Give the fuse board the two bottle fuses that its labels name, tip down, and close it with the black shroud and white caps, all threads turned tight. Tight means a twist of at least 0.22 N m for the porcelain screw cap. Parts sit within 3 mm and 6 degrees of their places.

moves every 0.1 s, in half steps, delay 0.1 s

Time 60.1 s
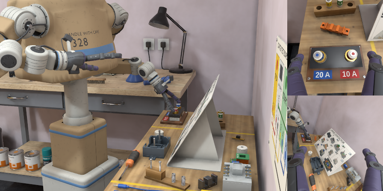C514 R467542539580514559559461430126t500426646i500574647e362557505 L539622677562577483473500404126t500582643i500419643e439572697

R499452502e495448494 L499452502e501456504
R499458502e494452498 L499456502e500456500
R499456502e494450498 L499458502e498456499
R499460502e494450498 L499462502e499458498
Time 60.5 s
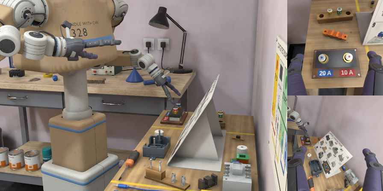C514 R467532539580514559559461430126t500426646i500574647e361545504 L539612678562577482473500404126t500582643i500419643e439563698

R499470502e491456502 L499470502e498462493
Re493474502
hold
hold
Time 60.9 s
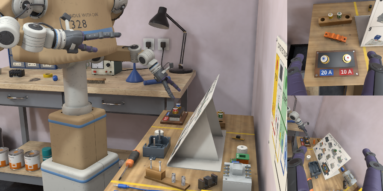C514 R467527539580514559559461430126t500426646i500574647e360536504 L539607678562577482472500404126t500582643i500419643e439556696

hold
hold
L497498480498496506500t500489503i500514503
L495500455496492513500t500481503i500519503
L492502427494486521500i500517502
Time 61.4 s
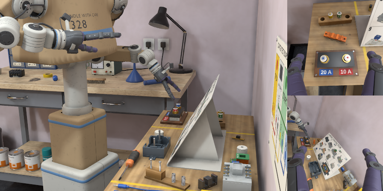C514 R467527539580514559559461430126t500426646i500574647e360536504 L538607675560578483474499403126t500576645i500426645e440557694

L489506409494482527500t500489501i500514501
L488506399495480530500i500513500
L487504394495478532500t500496500i500513500
L478506398497478532500t500497500i500512500
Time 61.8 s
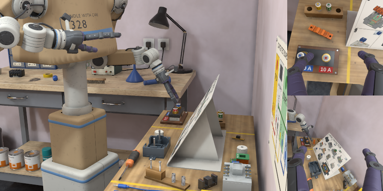C514 R467527539580514559559461429126t500426646i500574647e360536504 L536609658548587486487492401101t500561646i500443647e446562684

L468510403499476531500t500495500i500512500
L459512407499476531500t500492500i500512500e576516474
L456510410499476531500t500490500i500510500
L447510405499476531500t500490500i500505500
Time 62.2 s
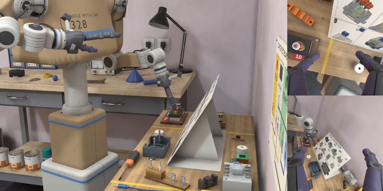C514 R468527539580514559559461430126t500426646i500574647e360537504 L529612635527596493509490401076t500553646i500460646e465566681

L442514412502476530500t500491500i500504500
L445522424502476528500t500491500i500502500e528502441
L453528438503480524500t500492500e525498451
L471530462503484518500t500500499i500504500e515498463
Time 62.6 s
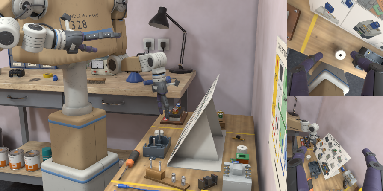C514 R467527539580514559559461429126t500426646i500574647e360537504 L519615619510599497526495404062t500542646i500464647e470567672

L485528479502488513500t500496499i500511498e508498473
L493518494t500497500i500503500
Lt500489499i500509498
Lt500498500i500494501
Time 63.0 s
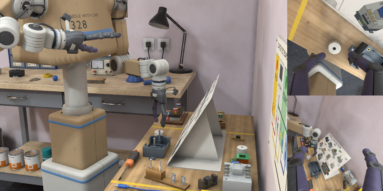C514 R467527539580514559559461429126t500426646i500574647e360537504 L514621613500600500535500406049t500536646i500471646e472566666

hold
hold
hold
hold
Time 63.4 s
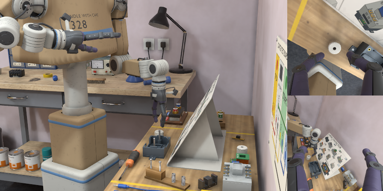C514 R467527539580514559559461429126t500426646i500574647e360537504 L514621613500600500535500406053t500535646i500466647e472566666

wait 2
L499518504t500498500i500504499
L498536506t500493499i500511498
L496544505t500497500i500505499
L497542503t500501501i500498501
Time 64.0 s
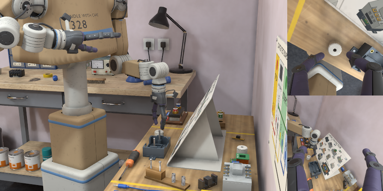C514 R467527539580514559559461429126t500426646i500574647e360537504 L514626613500600500535500406043t500531645i500472645e472566666

L499534502t500503501
L501524502
L499512504i500498500
hold
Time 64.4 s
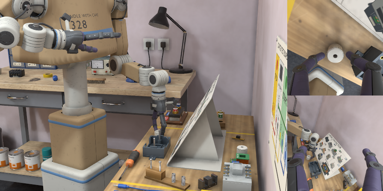C514 R467527539580514559559461429126t500426646i500574647e360537504 L514634613500600500535500406049t500533646i500468647e472566666

hold
hold
Lt500488500i500512500
hold
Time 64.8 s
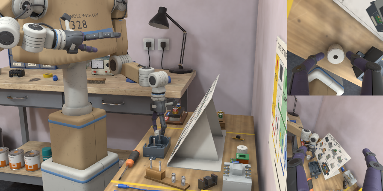C514 R467527539580514559559461430126t500426646i500574647e360537504 L514634614500600500535500406049t500533646i500467646e471566666

Lt500492500i500508500
Lt500492497i500513496
Lt500480491i500530487
Lt500469485i500544476
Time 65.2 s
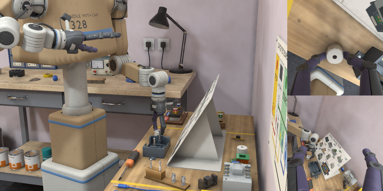C514 R467527539580514559559461429126t500426646i500574647e360537504 L514634614500600500535500406033t500524646i500475647e471566666

L499488502t500470485i500544476
L499468502t500470485i500545475
L502456507500494500500t500470486
L508458517500486500500
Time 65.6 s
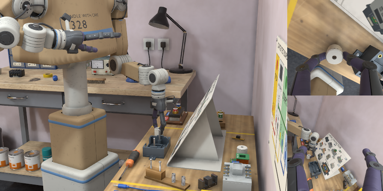C514 R467527539580514559559461430126t500426646i500574647e360537504 L514630614500600500535500406031t500523645i500475646e471567666

L519460535500474500500e508500517
L533458560499460502500e511500526
L540458578499450502500e509500532
L546458591500444500500e507500533
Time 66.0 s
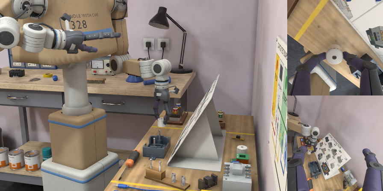C514 R467527539580514559559461430126t500426646i500574647e360537504 L519621622500600499555499417031t500523645i500475646e472567670

L547464595502444501500
L546472599502444501500
L542478598502444501500
L540484599502442501500
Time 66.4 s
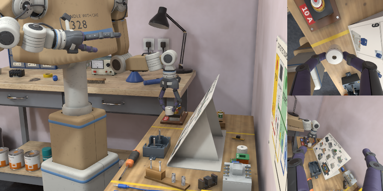C514 R467527539580514559559461430126t500426646i500574647e360537504 L529614642500600499584499446031t500522645i500475646e473566677

L534490591502448501500
L526494574502460501500
L516496546502474501500
L508496523
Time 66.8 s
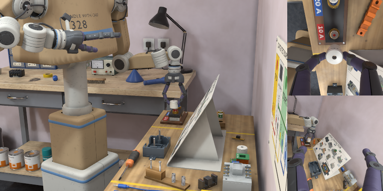C514 R467527539580514559559461430126t500426646i500574647e360537504 L535612659500600499597500477031t500523645i500475646e474566681

hold
hold
hold
hold
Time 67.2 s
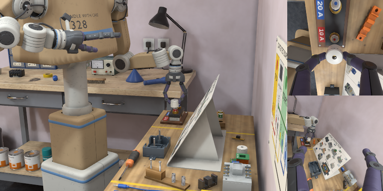C514 R467527539580514559559461430126t500426646i500574647e360537504 L536612661500600500598500480031t500522645i500475646e475566681

L503506524
L507514542
L505520539
L503524524501500498500
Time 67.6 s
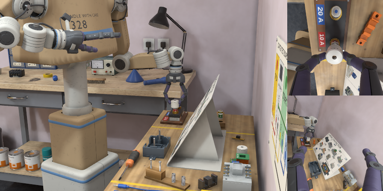C514 R467527539580514559559461430126t500426646i500574647e360537504 L537615666500600500598500480031t500522645i500475646e474566680

L501528511
L499528502
L500516500
hold
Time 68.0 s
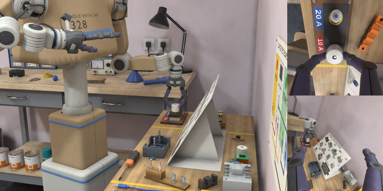C514 R467527539580514559559461430126t500426646i500574647e360537504 L537620667500600500598500480031t500523645i500476646e473566678

hold
hold
L498504501500544500500
L498504501500588500500
L498504501500608500500
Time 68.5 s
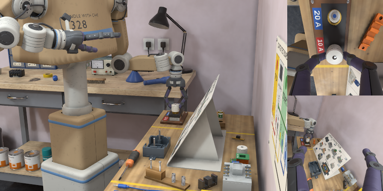C514 R467527539580514559559461429126t500426646i500574647e360537504 L537620667500600500595500469031t500523645i500476646e473566678

L498504501501612498500
L499504502499610498500
L499504502498612499500
L499504502500610500500
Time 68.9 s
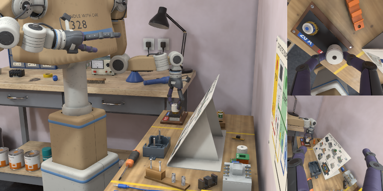C514 R467527539580514559559461429126t500426646i500574647e360537504 L537620667500600500536500407031t500523645i500475646e470567674

L499504502500610500500
L499504502498612499500
L501504502498610499500
L502504501499610498500
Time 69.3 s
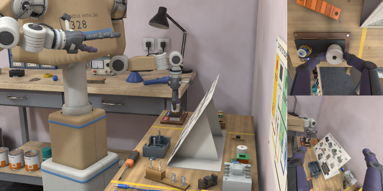C514 R467527539580514559559461429126t500426646i500574647e360537504 L537620668500600500468500405031t500523645i500475646e470567671

L502504501501610498500e503498476
L502504501500612500500
L502504499500610500500
L502504499500610500500
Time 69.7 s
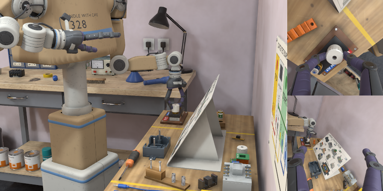C514 R467527539580514559559461430126t500426646i500574647e360536504 L537620668501600501410501457031t500523645i500476646e470567667

L501504498500612500500
L501504498500614500500
L501504498500612500500
L501504498500612500500
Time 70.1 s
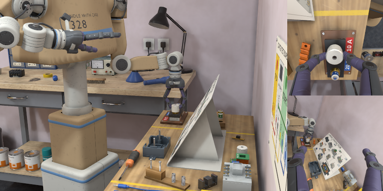C514 R467527539580514559559461430126t500426646i500574647e360536504 L537621668501600500406501534031t500523645i500476646e472566663

L501504496500612500500
L499504496500612500500
L499504498500610500500
L499504498500610500500
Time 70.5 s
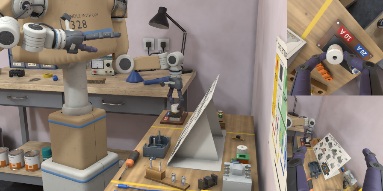C514 R467527539580514559559461430126t500426646i500574647e360536504 L537621668501600500460500592031t500523645i500476646e475566660

L497504497500610500500
L497504497500610500500
L497504497502612501500e507500498
L496502499502610501500e499502504
